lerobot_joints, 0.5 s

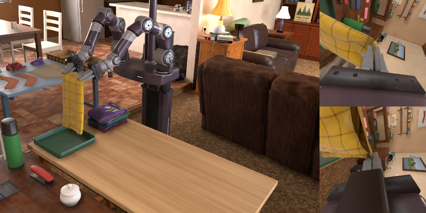R joints -12 12 38 91 0 -29 -85, 632 -70 1177, 91 19 -37, 37 -1 93, 6. L joints -13 6 52 80 1 -27 -87, 632 58 1171, 91 -20 -36, 37 -1 93, 7. Torso joints 794. Base. Camera 1645 1269 1711, -75 -52 -40, -58 81 5
{"right_j1.pos": -11.7, "right_j2.pos": 11.9, "right_j3.pos": 38.4, "right_j4.pos": 90.6, "right_j5.pos": -0.3, "right_j6.pos": -29.5, "right_j7.pos": -85.0, "right_grip.pos": 6, "left_j1.pos": -13.0, "left_j2.pos": 5.9, "left_j3.pos": 52.4, "left_j4.pos": 79.6, "left_j5.pos": 0.7, "left_j6.pos": -26.7, "left_j7.pos": -86.7, "left_grip.pos": 7, "t1.pos": 794.3, "forward.pos": 0.0, "left.pos": 0.0, "turn_left.pos": 0.0}

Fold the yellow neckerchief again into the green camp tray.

{"right_j1.pos": -11.6, "right_j2.pos": 9.7, "right_j3.pos": 40.0, "right_j4.pos": 93.7, "right_j5.pos": -0.2, "right_j6.pos": -31.7, "right_j7.pos": -85.1, "right_grip.pos": 1, "left_j1.pos": -13.6, "left_j2.pos": 4.4, "left_j3.pos": 53.8, "left_j4.pos": 81.7, "left_j5.pos": -0.1, "left_j6.pos": -28.4, "left_j7.pos": -85.5, "left_grip.pos": 7, "t1.pos": 794.3, "forward.pos": 0.0, "left.pos": -0.1, "turn_left.pos": 0.0}
